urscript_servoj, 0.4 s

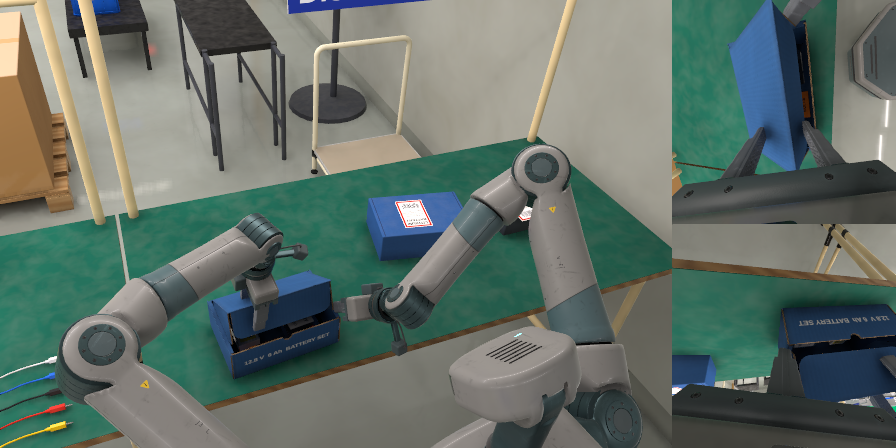R joints 127 19 -123 135 -128 67 138, 579 -46 98, 73 13 -67, 6 97 25, 0. L joints 120 33 -106 105 101 -79 -23, 622 143 141, 25 -1 -97, -97 5 -25, 68. Torso joints 514. Base. Camera -181 427 1077, 66 -39 -64, -48 -88 4
servoj([2.2200, 0.3388, -2.1434, 2.3646, -2.2375, 1.1719, 2.4134]) # right
rq_move(255) # right
servoj([2.0934, 0.5778, -1.8490, 1.8413, 1.7590, -1.3763, -0.4028]) # left
rq_move(119) # left
set_torso([0.514])
set_base([0.000, 0.000, 0.0000])

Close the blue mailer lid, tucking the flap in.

servoj([2.2109, 0.3339, -2.1475, 2.3538, -2.2286, 1.1558, 2.4013]) # right
servoj([2.0811, 0.5892, -1.8769, 1.8919, 1.7207, -1.3378, -0.3634]) # left
rq_move(112) # left
set_torso([0.513])
set_base([0.000, 0.000, -0.0003])
